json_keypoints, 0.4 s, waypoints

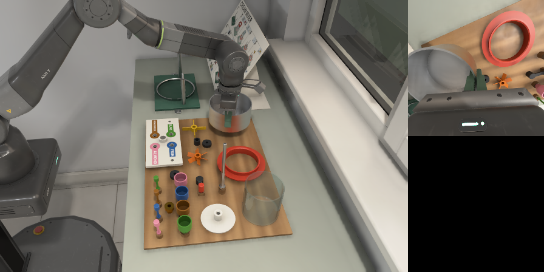R 724 60 94, 0 0 -100, -27 -96 0, 4. Base. Camera 542 -761 773, 10 74 -66, 99 -12 0
{"arm": {"points": [723.7, 60.4, 213.9, 727.1, 71.5, 93.9, 720.7, 48.9, 93.9]}, "base": [0.0, 0.0, 0.000]}

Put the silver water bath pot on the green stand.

{"arm": {"points": [650.2, 166.1, 320.8, 653.9, 176.3, 200.9, 646.3, 157.7, 200.8]}, "base": [-0.1, 0.0, 0.000]}
